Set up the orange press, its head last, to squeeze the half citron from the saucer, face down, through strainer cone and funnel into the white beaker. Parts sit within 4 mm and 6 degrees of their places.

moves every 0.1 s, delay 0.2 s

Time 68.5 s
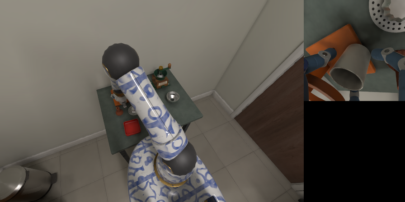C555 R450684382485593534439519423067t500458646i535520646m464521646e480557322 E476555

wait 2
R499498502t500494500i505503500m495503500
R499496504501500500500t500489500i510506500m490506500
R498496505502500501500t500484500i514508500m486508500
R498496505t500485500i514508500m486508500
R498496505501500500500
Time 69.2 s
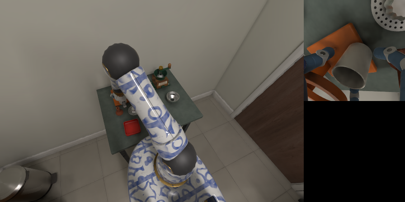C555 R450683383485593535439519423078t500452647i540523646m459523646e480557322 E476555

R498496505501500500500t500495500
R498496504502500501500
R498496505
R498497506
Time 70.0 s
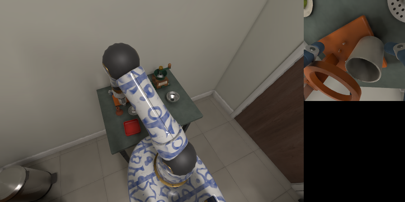C555 R448680388484591538438520424109t500437647i554531646m446531646e481557322 E476555

R495498511504500502500
R496497510504500502500
R496498509504500502500
R497499509504500502500
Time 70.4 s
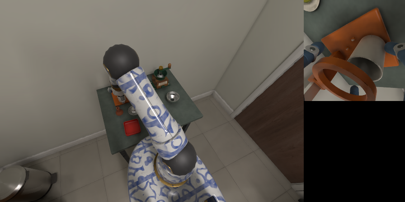C555 R445680393483590540438522425109t500437647i554531646m446531646e480559324 E476555

R497498507503500501500
R498498505502500501500
R498499504502500501500
hold
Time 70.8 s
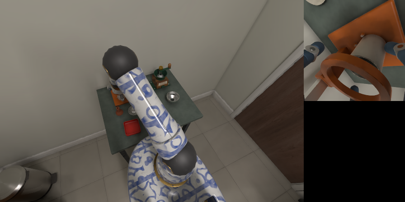C555 R444679397481587545438524426109t500437647i554531646m446531646e479560324 E476555

hold
hold
R502492496
R504483491
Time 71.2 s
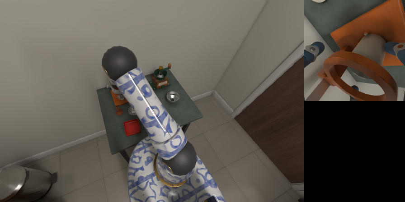C555 R443679399480586546437525426109t500437647i554531646m446531646e479561324 E476555

R506478488
R505477488
R505477488
R506477488t500501500m501500500
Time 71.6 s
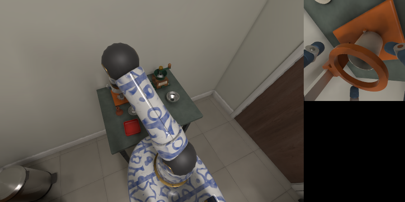C555 R444674396480586547437525426109t500437647i554531646m446531646e481556320 E476555

R509482490
R514487493499500499500
R527494497497500498500
R541499499495500498500
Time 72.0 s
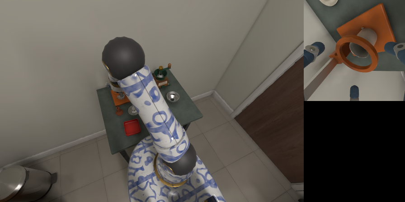C555 R448663390480586547438525426109t500438647i554531646m446531646e485548314 E476555

R550501500493500497500
R554501500491500496500
R555501500490500496500e536496509
R555501501490501496500
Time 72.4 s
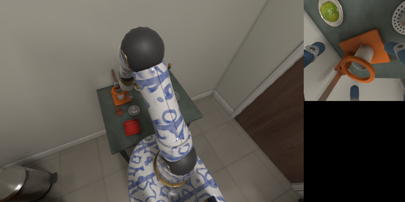C555 R464662389483590541438522425108t500438647i554531646m446531646e498544316 E476555

R555501500490500496500
R555501501490500496500
R555501501490500495500
R555502500489500495500
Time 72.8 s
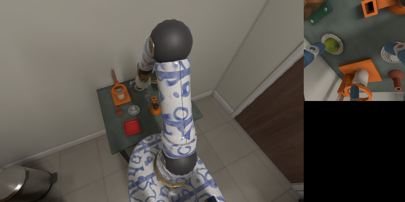C555 R489662389488595527439515422108t500438647i554531646m446531646e513542320 E476555

R555502500490500496500
R555502501491500496500
R554502500492501496500
R552501500493500496500e513507509
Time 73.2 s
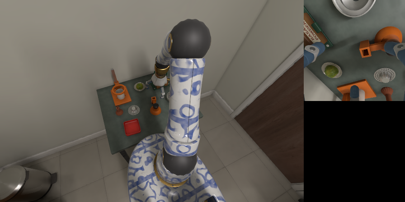C555 R513663388494599512440506420108t500438647i554531646m446531646e523544323 E476555

R542501500494500497500
R530501500496500498500
R516501499
R505500500500500499500
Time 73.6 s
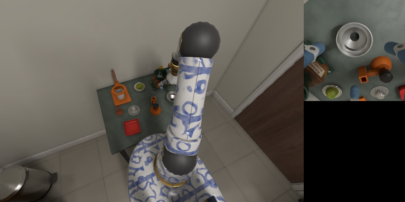C555 R535664388498600501440500420108t500438647i554531646m446531646e530547327 E476555

hold
hold
R498507500t500502500i497498500m503498500
R496515501i496498500
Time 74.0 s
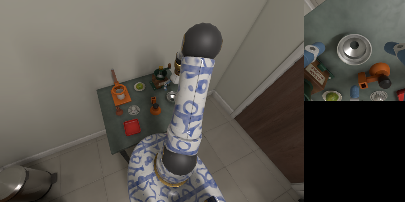C555 R539664388500600500440500420108t500438647i554531646m446531646e532548328 E476555

R495523501t500507501i489494501m510494501
R496527501t500503500i498499500m501499500
R498526500t500505500i492496500m507495500
R499522500t500498500i499499500m501499500
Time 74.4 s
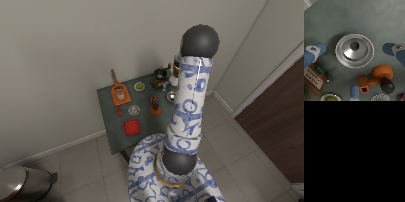C555 R538670388500600500440500420101t500441647i550529646m450529647e531551331 E476555

R500516500t500502500i497498500m503498500
R500511500t500503500
R500505500t500505500i499500500
Rt500504500
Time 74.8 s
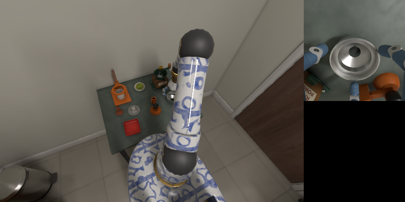C555 R537680388500600500440500420092t500443647i545526647m454526647e532556336 E476555

Rt500504500i493496500m507496500
Rt500509499i486491498m514492498
Rt500510499i483490498m516491498
Rt500514498i480489496m518490496
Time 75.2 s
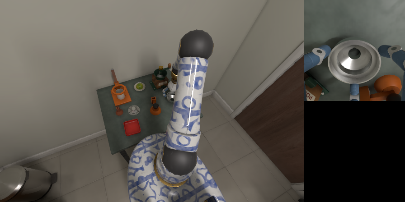C555 R537682388500600500440500420086t500448647i544526647m456525647e532556337 E476555

R500499500t500515498i480489496m519490496
R500493500
R497486500i480488496m519490496
R487482501
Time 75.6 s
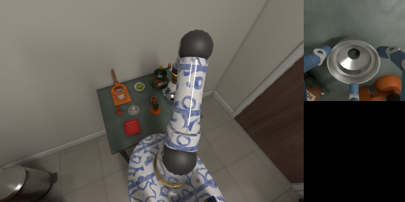C555 R537682388500600500440500420081t500450647i542524646m459523646e532556337 E476555

R474480502
R463477503
R457475504
R454474505
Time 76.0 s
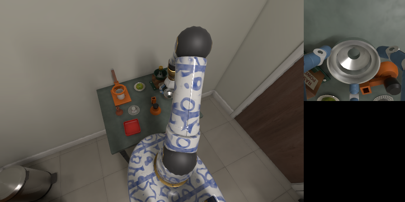C555 R529673389500600500440500420081t500450647i542524646m459523646e529552333 E476555

R453474504
R453475504
R452477504
R451479504
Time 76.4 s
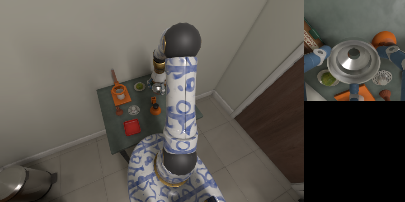C555 R509662391500600500440500420081t500450647i542524646m459523646e519548329 E476555

R450481503e477501496
R449484503
R449488503
R448493503i481487496m519489496
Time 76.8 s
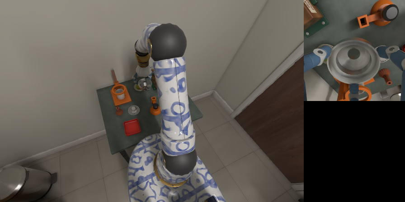C555 R490654392500600500440500420081t500450647i542524646m459523646e510548327 E476555

R447498502
R448503502
R451506502
R460507501
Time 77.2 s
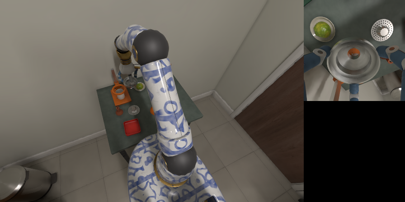C555 R464650394501600500440500420081t500450647i542524646m459523646e500552329 E476555

R472506501
R486503501
hold
hold
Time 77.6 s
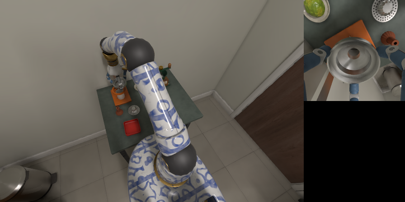C555 R448653394501600500440500420081t500450647i542524646m459523646e491560332 E476555

hold
hold
R496505500
R492512499
R491517499
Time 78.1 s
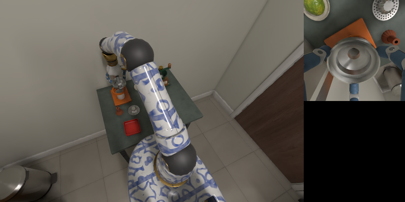C555 R448653394500600500440500420081t500450647i542524646m459523646e490560332 E476555

R494519500
R497518500
R499515500
R500511500
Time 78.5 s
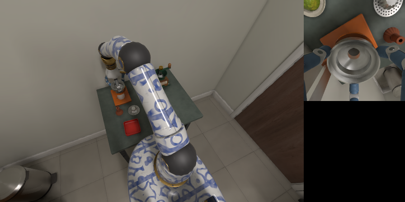C555 R445660394500600500440500420081t500450647i542524646m459523646e488564334 E476555

R501508500t500511499i485490498m513491498
R501505500t500504500i495497500m505497500
Rt500499500i501500500m500501500
Rt500499500i501501500m499501500
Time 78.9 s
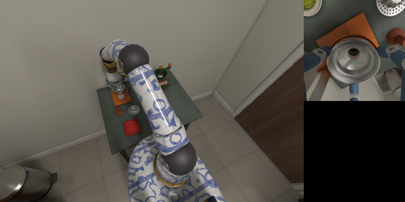C555 R445666394500600500440500420081t500450647i542524646m459523647e487566335 E476555

Rt500498500i501501500m498501500
Rt500498500i502501500m498501500
Rt500494500i505503500m494504500
Ri506503500m493504500
Rt500497500
